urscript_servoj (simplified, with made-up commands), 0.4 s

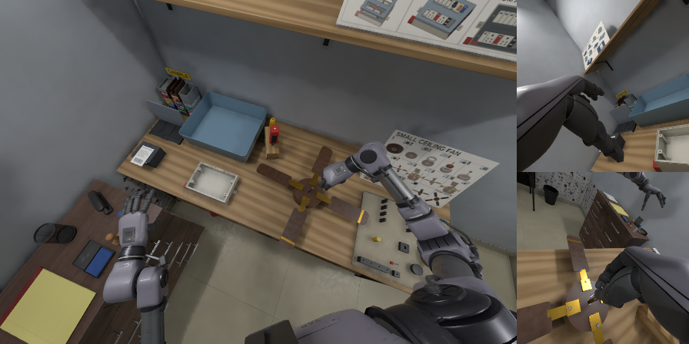R joints -3 49 108 86 -91 -74, 355 -376 213, -4 0 -100, -3 100 0, 0, tips 15 38 124, 21 53 125, 5 53 125, -12 43 56, -28 40 51. L joints -25 17 131 12 -23 4, 448 280 328, 70 -12 -71, -70 12 -71, 96, tips 15 12 123, 26 -105 124, 5 -106 125, -16 -106 122, -40 -102 103. Torso joints 625. Base. Head -18 66. Camera 216 -18 915, 39 -13 -91, -31 -95 0
right: servoj([-0.0567, 0.8497, 1.8788, 1.4989, -1.5929, -1.2969])
right: rq_move(255)
right: set_thumb([0.015, 0.038, 0.124])
right: set_index([0.021, 0.053, 0.125])
right: set_middle([0.005, 0.053, 0.125])
right: set_ring([-0.012, 0.043, 0.056])
right: set_little([-0.028, 0.040, 0.051])
left: servoj([-0.4313, 0.2933, 2.2940, 0.2097, -0.4056, 0.0645])
left: rq_move(0)
left: set_thumb([0.015, 0.012, 0.123])
left: set_index([0.026, -0.105, 0.124])
left: set_middle([0.005, -0.106, 0.125])
left: set_ring([-0.016, -0.106, 0.122])
left: set_little([-0.040, -0.102, 0.103])
set_torso([0.625])
set_base([0.000, 0.000, 0.0000])
set_head([-0.3138, 1.1522])

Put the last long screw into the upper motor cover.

right: servoj([0.1184, 0.5362, 1.7826, 1.2000, -1.6942, -1.1858])
right: set_thumb([0.016, 0.045, 0.122])
right: set_index([0.021, 0.049, 0.124])
right: set_middle([0.005, 0.048, 0.122])
left: servoj([-0.4329, 0.2950, 2.2944, 0.2109, -0.4043, 0.0658])
set_base([0.000, 0.000, -0.0004])
set_head([-0.3116, 1.1520])
